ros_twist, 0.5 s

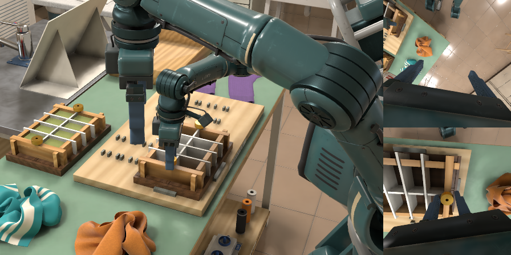R 408 -256 103, 1 0 -100, 15 99 1, 36. L 469 117 447, 0 0 -100, 0 100 0, 110. Base. Camera 438 844 867, -6 -85 -52, -100 5 3

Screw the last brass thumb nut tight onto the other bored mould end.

right_twist: {linear: {x: 0.000, y: 0.000, z: 0.000}, angular: {x: 0.00, y: 0.00, z: 1.50}}
right_gripper: {position: 0.036}
left_twist: {linear: {x: 0.000, y: 0.000, z: 0.000}, angular: {x: 0.00, y: 0.00, z: 0.00}}
left_gripper: {position: 0.110}
cmd_vel: {linear: {x: 0.000, y: 0.000}, angular: {z: 0.000}}
